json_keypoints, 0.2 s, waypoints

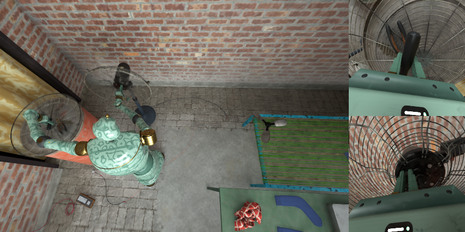R 710 21 1057, 98 -21 3, 5 5 -100, 9. L 403 684 1083, 0 0 -100, 1 100 0, 26. Base. Camera -298 -416 2359, 40 -3 -91, -17 -98 -4
{"right": {"points": [592.7, 46.5, 1053.2, 709.2, 20.0, 1071.7, 710.5, 21.5, 1042.9]}, "left": {"points": [403.3, 684.8, 1202.5, 402.9, 707.6, 1082.4, 402.5, 661.2, 1082.6]}, "base": [0.0, 0.0, 0.000]}

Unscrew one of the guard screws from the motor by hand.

{"right": {"points": [592.0, 45.0, 1054.8, 709.6, 23.5, 1068.7, 708.6, 15.3, 1050.5]}, "left": {"points": [402.4, 684.2, 1203.6, 402.1, 694.0, 1083.6, 401.9, 673.6, 1083.7]}, "base": [0.1, -0.1, 0.000]}
